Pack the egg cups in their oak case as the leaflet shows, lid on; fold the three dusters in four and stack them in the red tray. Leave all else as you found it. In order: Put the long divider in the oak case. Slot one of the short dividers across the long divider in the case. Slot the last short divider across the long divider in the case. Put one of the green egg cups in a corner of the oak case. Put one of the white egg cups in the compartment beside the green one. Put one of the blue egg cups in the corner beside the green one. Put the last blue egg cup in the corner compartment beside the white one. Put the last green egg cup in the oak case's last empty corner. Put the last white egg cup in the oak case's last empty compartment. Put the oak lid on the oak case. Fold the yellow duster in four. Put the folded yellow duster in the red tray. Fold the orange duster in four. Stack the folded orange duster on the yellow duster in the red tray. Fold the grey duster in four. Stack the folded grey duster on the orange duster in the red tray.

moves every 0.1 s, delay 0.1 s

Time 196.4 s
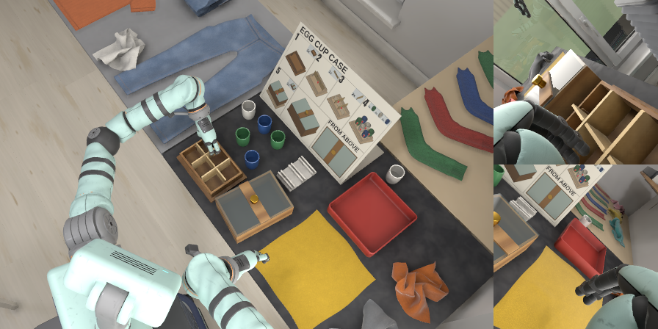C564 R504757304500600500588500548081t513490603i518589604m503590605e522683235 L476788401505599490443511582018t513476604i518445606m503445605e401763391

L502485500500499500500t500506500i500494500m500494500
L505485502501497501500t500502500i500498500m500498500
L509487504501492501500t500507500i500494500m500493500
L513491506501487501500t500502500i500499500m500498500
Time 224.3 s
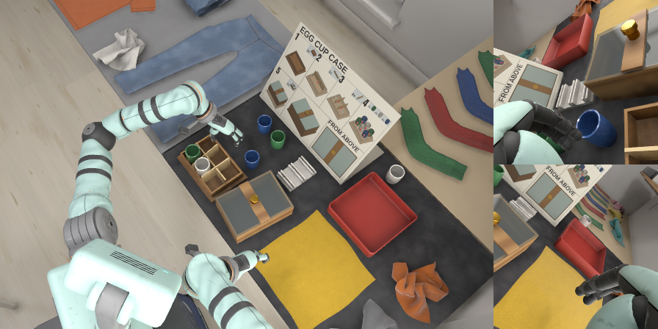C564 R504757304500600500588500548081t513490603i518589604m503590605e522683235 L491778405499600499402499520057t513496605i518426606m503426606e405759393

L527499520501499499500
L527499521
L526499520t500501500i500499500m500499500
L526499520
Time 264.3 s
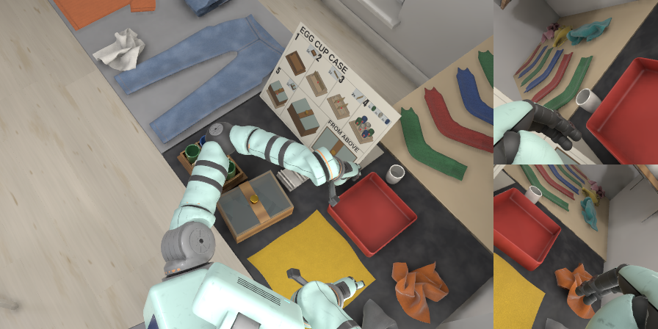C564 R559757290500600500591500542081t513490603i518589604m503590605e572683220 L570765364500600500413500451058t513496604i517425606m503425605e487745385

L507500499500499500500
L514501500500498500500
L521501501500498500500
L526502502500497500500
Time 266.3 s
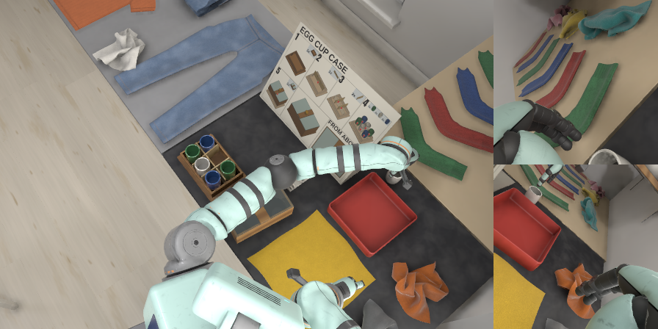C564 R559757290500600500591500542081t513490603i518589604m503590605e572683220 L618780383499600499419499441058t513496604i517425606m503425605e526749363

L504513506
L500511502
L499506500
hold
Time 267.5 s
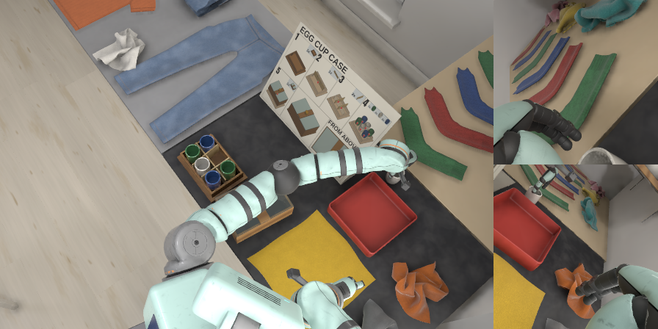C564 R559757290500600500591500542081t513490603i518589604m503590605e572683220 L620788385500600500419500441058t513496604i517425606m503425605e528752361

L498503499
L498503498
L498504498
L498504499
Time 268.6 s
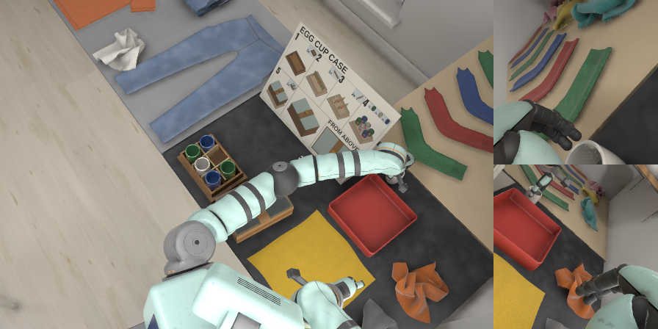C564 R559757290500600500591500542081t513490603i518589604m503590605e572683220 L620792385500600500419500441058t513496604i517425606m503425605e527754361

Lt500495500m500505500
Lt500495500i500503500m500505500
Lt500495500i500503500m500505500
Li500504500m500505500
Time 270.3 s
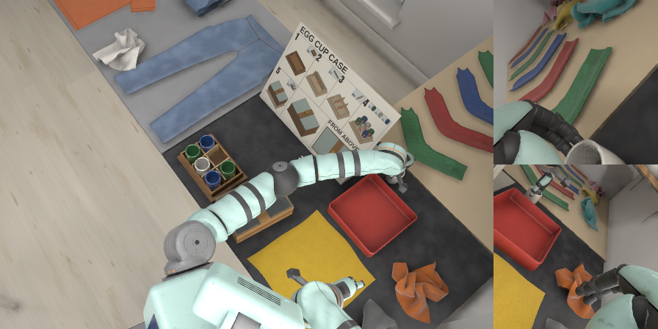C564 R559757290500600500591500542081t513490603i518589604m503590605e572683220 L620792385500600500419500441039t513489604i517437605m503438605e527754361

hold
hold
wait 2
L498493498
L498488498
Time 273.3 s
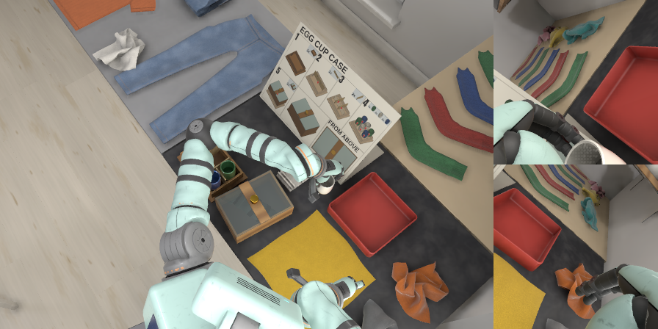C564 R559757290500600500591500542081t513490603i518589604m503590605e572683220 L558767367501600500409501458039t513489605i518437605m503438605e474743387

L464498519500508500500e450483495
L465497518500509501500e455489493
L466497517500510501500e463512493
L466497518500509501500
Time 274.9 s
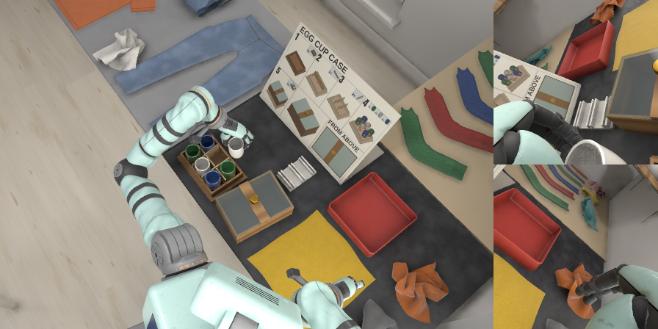C564 R559757290500600500591500542081t513490603i518589604m503590605e572683220 L495767394501600501401501510039t514489605i518437605m503438605e423767369

L467508506499506501500
L478512503499505501500
L489515501e500512494
L497515500e504515496
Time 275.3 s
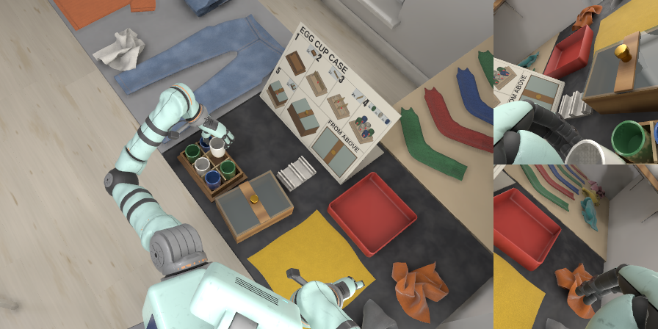C564 R559757290500600500591500542081t513490603i518589604m503590605e572683220 L483772396501600500402501519039t514489605i518437605m503438605e417769363

L500509499
hold
hold
hold
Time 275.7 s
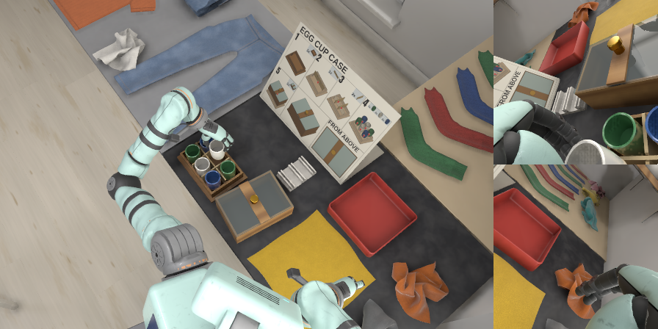C564 R559757290500600500591500542081t513490603i518589604m503590605e572683220 L483776397500600500402500519039t514489605i518437605m503438605e418773361

Lt500485498m501504499
hold
hold
L500498499
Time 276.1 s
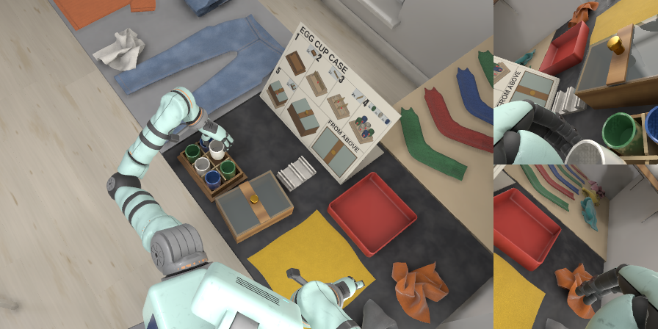C564 R559757290500600500591500542081t513490603i518589604m503590605e572683220 L483776397500600500402500519039t513489605i518437605m504438605e418773361

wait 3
L499499499
L498500499
L498502499
L499503499
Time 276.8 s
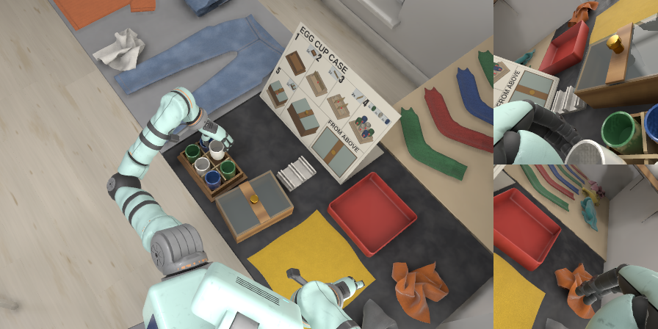C564 R559757290500600500591500542081t513490603i518589604m503590605e572683220 L482777397500600500402500519039t513489605i518437605m504438605e418773361

L500503499
L500503499
L499503498
L499503498
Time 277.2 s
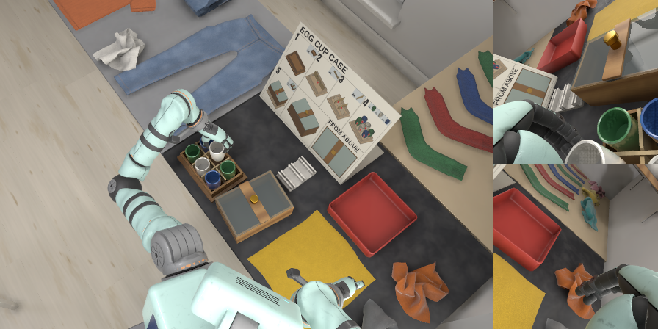C564 R559757290500600500591500542081t513490603i518589604m503590605e572683220 L482779397500600500402500519039t513489605i518437605m504438605e418775360

L500504499
L500504499
L499503499
L499503498
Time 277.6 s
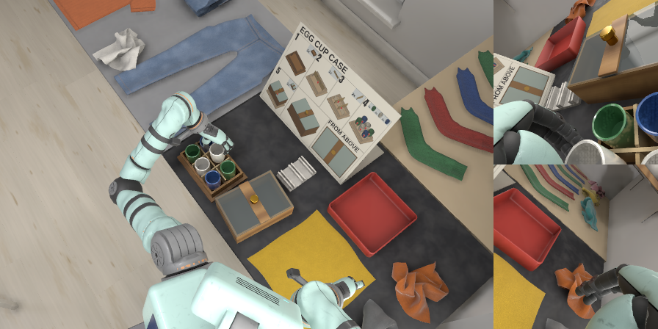C564 R559757290500600500591500542081t513490603i518589604m503590605e572683220 L482782397500600500402500519039t513489605i518437605m504438605e419777359

L500503498
L500503499
L499504499
L499504499
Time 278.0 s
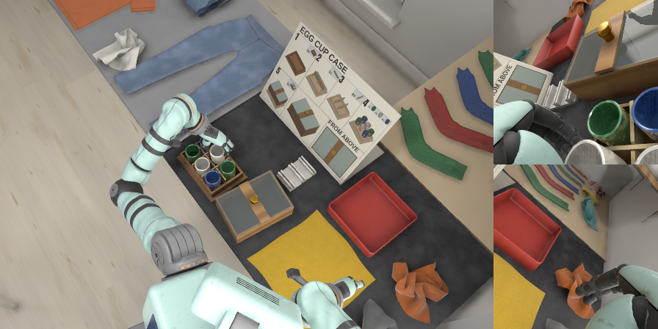C564 R559757290500600500591500542081t513490603i518589604m503590605e572683220 L482784397500600500402500519039t513489605i518437605m504438605e419779358

L500503499
L500503499
L499503499
L499503498
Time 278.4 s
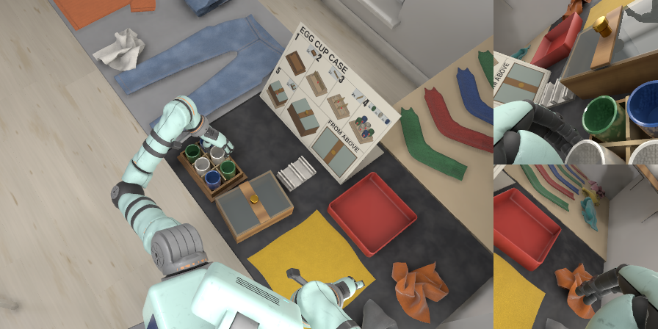C564 R559757290500600500591500542081t513490603i518589604m503590605e572683220 L482787397500600500402500519039t513489605i518437605m504438605e419780357

L500503498
L500502499e505506499
L499501499
hold
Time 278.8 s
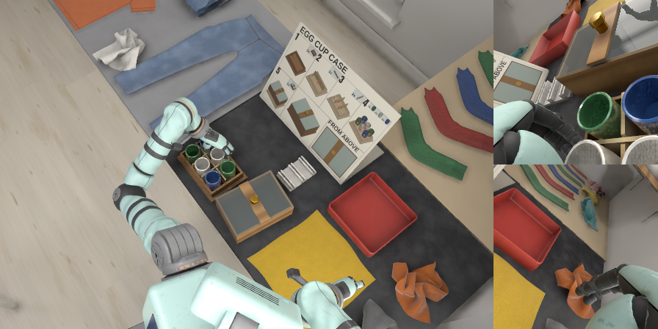C564 R559757290500600500591500542081t513490603i518589604m503590605e572683220 L482789397501600500402501519039t513489605i518437605m504438605e420782357

L499499499
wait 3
Lt500492499i500505499m500502499
Lt501500500i500501500m500501500
Lt500501500i500499500m500499500
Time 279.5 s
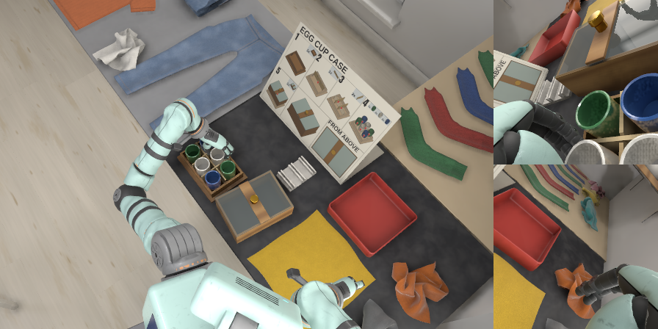C564 R559757290500600500591500542081t513490603i518589604m503590605e572683220 L482789397500600500402500519039t513489605i518437605m504438605e421783356

Lt500501500i500498500m500498500
Lt500502500i500498500m500497500
Lt500502500i500497500m500497500
Lt500505500i500492500m500492500
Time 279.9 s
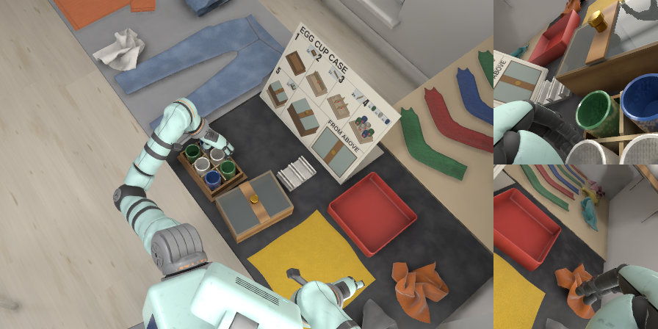C564 R559757290500600500591500542081t513490603i518589604m503590605e572683220 L482789397500600500402500519043t513492605i518435605m504436605e421783356

Lt499503500i500493500
Lt499501500
hold
Lt500499500m500499500
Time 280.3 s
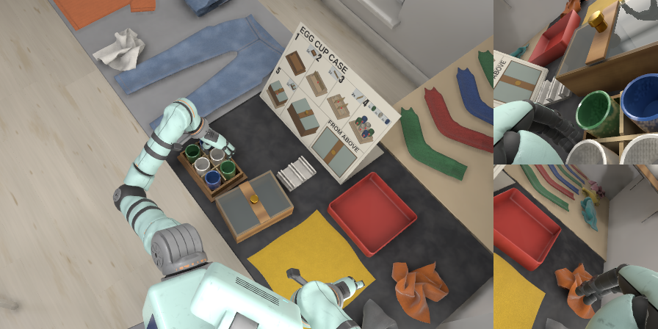C564 R559757290500600500591500542081t513490603i518589604m503590605e572683220 L482789397500600500402500519054t513494605i518428605m504428605e421783356

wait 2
L500494499
L500490499
L499486499
L498485501
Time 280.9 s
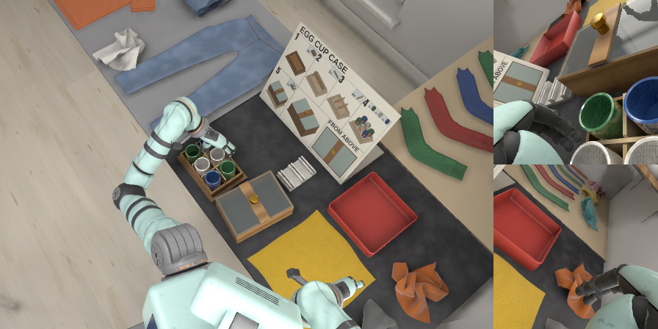C564 R559757290500600500591500542081t513490603i518589604m503590605e572683220 L482787397500600500402500519054t513494605i518428605m504428605e420781357

L496489506
L493493510
L491497512
L491498513e505499505
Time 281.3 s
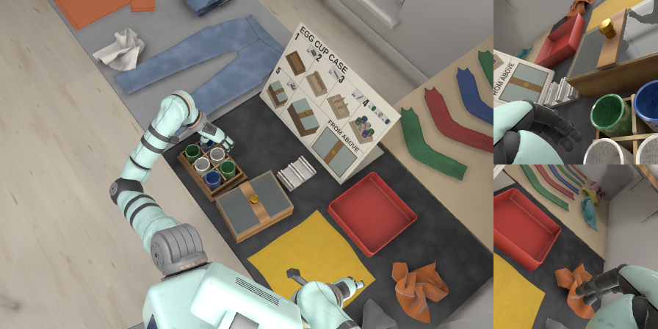C564 R559757290500600500591500542081t513490603i518589604m503590605e572683220 L480783400501600500402501519054t513494605i518428605m504428605e419777360

L491498514501501500500
L491498514
L491498514
L492499513
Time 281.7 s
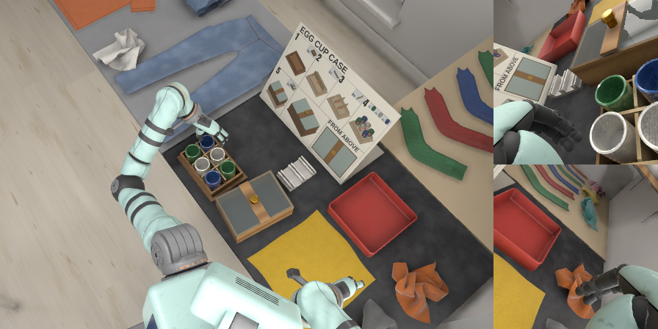C564 R559757290500600500591500542081t513490603i518589604m503590605e572683220 L477783406501600500402501520054t513494605i518428605m504428605e420776361

L493501511
L494504508
L497505504
L499505500
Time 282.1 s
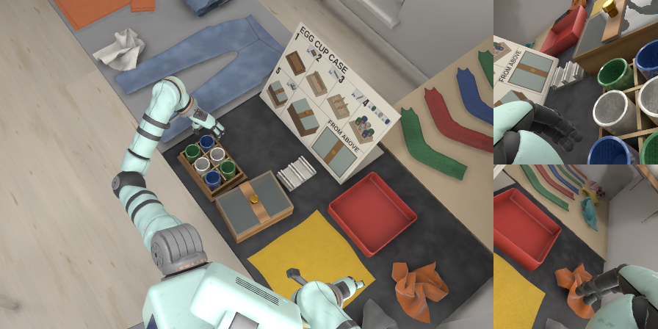C564 R559757290500600500591500542081t513490603i518589604m503590605e572683220 L474785412501600500402501520054t513494605i518428605m504428605e421775363

hold
L499499498
hold
hold
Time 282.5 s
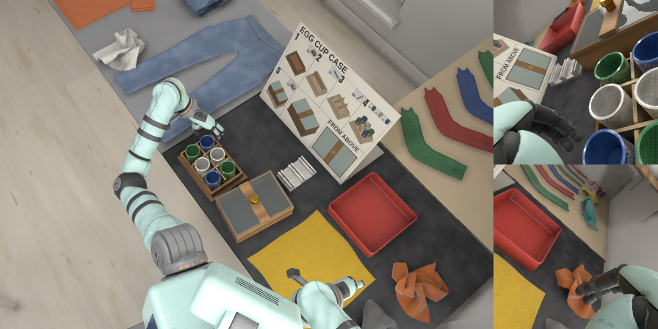C564 R559757290500600500591500542081t513490603i518589604m503590605e572683220 L473786412500600500402500520054t513494605i518428605m504428605e421776362

L500499499
L500501499
L500503499500500501500
L500503499500499501500
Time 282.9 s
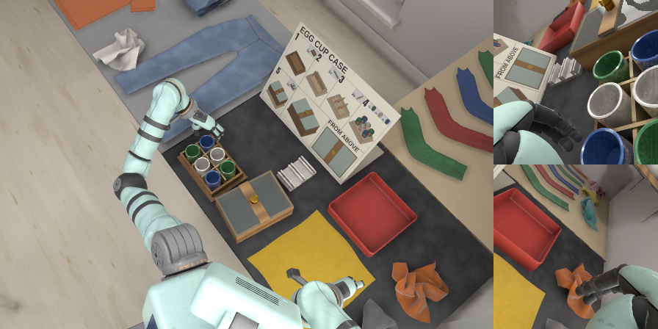C564 R559757290500600500591500542081t513490603i518589604m503590605e572683220 L473787412500600500402500520054t513494605i518428605m504428605e422776362

L499503499
L499504499
L500504499
L500504499e506507500
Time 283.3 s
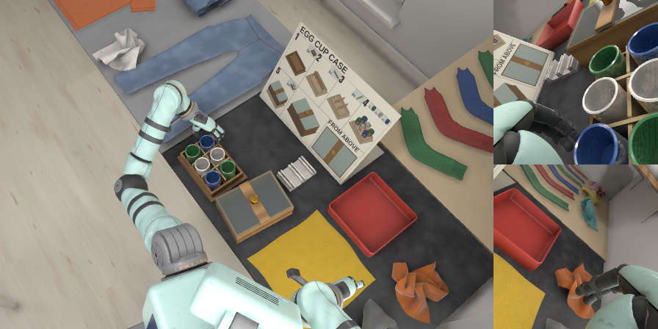C564 R559757290500600500591500542081t513490603i518589604m503590605e572683220 L473790412500600500402500519054t513494605i518428605m504428605e422778362

L499504499
L499503499
L500502498
L501500497
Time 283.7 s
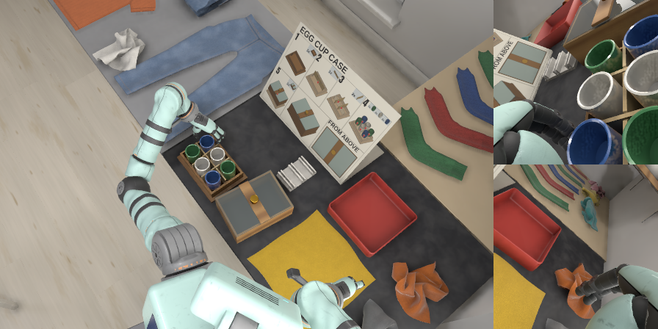C564 R559757290500600500591500542081t513490603i518589604m503590605e572683220 L473792412500600500402500519054t513494605i518428605m504428605e423780361

L501498496
L501498495
L501498496
hold
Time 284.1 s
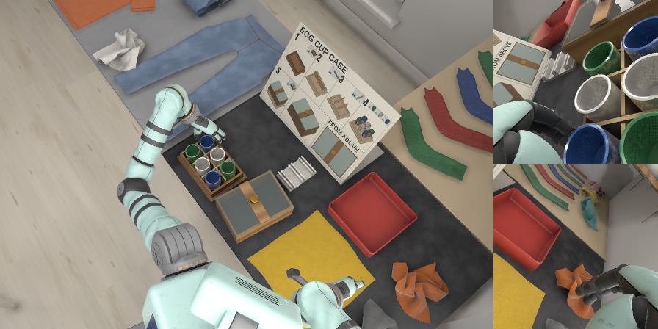C564 R559757290500600500591500542081t513490603i518589604m503590605e572683220 L474792411499600500402499519054t513494605i518427605m504428605e423781360

hold
L500496500
L499494500
L499489500
L499484499
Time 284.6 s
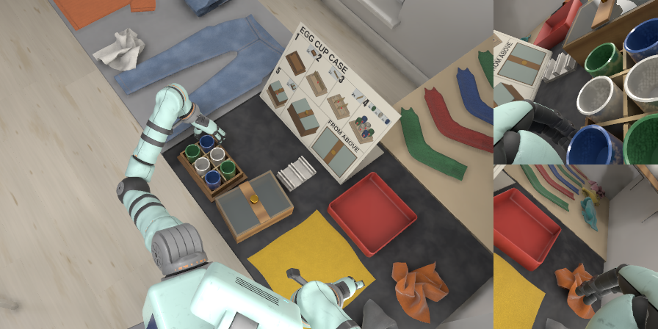C564 R559757290500600500591500542081t513490603i518589604m503590605e572683220 L474792411499600500402499519054t513494605i518427605m504428605e423780361

L499481499
L500482499
L500488499
hold
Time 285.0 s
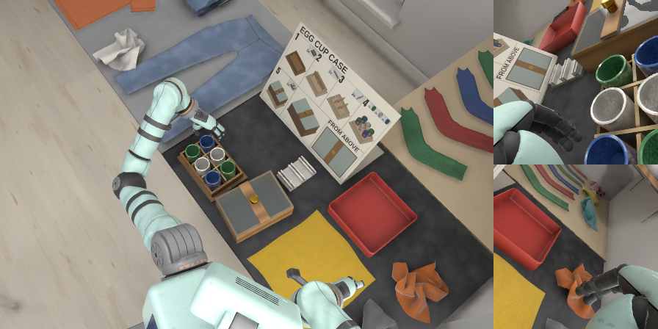C564 R559757290500600500591500542081t513490603i518589604m503590605e572683220 L474785411499600500402499519054t513494605i518427605m504428605e421775363

hold
hold
R499495498 L499495498e497494500
R498488498e497491499 L499488498e486474498
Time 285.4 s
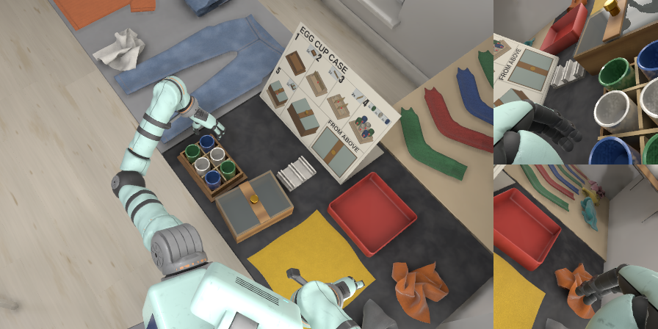C564 R559756290500600500591500542081t513490603i518589604m503590605e572683220 L474783411500600500402500519054t513494605i518427605m504428605e420773363

R497479498501500499500e494482499 L498480498501500499500e479456498
R497474498e493477498 L498474498e480450498
R498472498e493476496 L498472498e485451501
R500475498e494478497 L499474499e490458502
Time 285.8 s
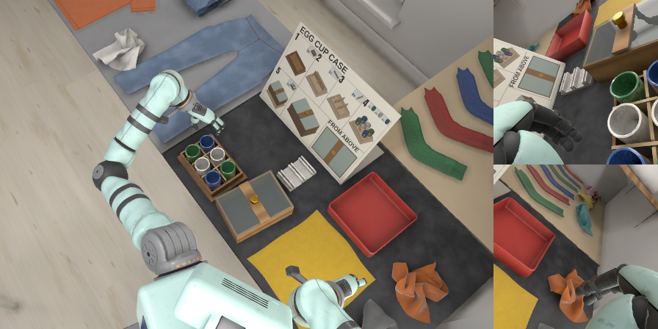C564 R558747289501600501591499542081t513490603i518589604m503590605e569676218 L474774411500600501402500519054t513494605i518427605m504428605e413757362

R502478499e495480498 L501477500e494465502
R502481500e495480499 L501480500e495468502
R501484499e496482501 L500483499500500500500e496471501
R501490499500500500500e498487502 L500489498e497477501
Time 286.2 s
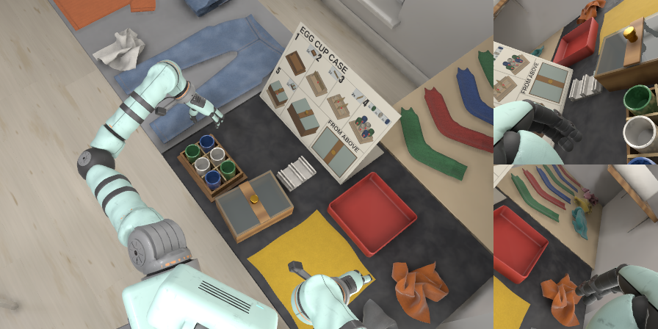C564 R559737289501600500591499542081t513490603i518589604m503590605e566664217 L474765411500600500402500519054t513494605i518427605m504428605e408737362

R501497499500500501500 L500496498500500501500e499488501
Le501496502
R500499499500500500500
hold
